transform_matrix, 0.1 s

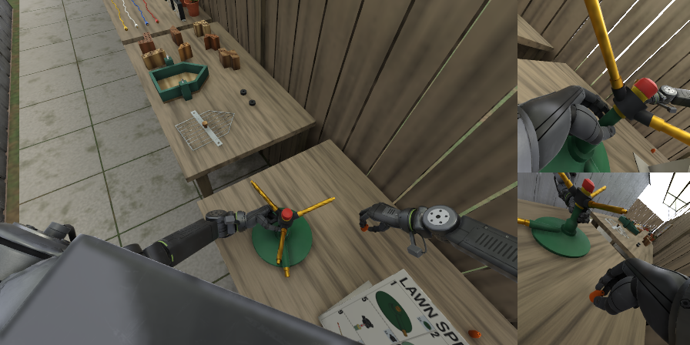R 469 -199 97, -4 10 -99, 43 90 8, 9, tips 12 29 104, 20 50 105, 5 50 105, -8 34 49, -18 33 44. L 390 38 99, -19 -98 -4, -98 19 -1, 16, tips 13 -25 104, 21 -53 105, 5 -53 105, -9 -36 47, -18 -35 43. Base. Camera 120 22 770, 52 19 -83, 33 -94 0
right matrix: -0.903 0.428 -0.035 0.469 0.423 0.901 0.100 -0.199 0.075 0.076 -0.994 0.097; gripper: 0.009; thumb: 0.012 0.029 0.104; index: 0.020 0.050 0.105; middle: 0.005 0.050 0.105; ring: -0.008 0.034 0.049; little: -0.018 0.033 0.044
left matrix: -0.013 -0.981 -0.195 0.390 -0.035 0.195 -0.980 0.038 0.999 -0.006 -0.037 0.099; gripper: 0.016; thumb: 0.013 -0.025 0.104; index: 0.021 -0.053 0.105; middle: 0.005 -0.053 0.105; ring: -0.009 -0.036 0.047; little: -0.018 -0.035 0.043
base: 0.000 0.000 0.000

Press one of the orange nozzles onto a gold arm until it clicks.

right matrix: -0.699 0.715 0.015 0.491 0.676 0.654 0.340 -0.137 0.233 0.248 -0.940 0.127; gripper: 0.000; thumb: 0.013 0.038 0.101; index: 0.019 0.044 0.103; middle: 0.005 0.046 0.103; little: -0.018 0.034 0.043
left matrix: -0.013 -0.981 -0.194 0.390 -0.034 0.194 -0.980 0.039 0.999 -0.007 -0.036 0.099; gripper: 0.000; thumb: 0.016 -0.043 0.098; index: 0.019 -0.042 0.101; middle: 0.005 -0.043 0.100; ring: -0.009 -0.036 0.046
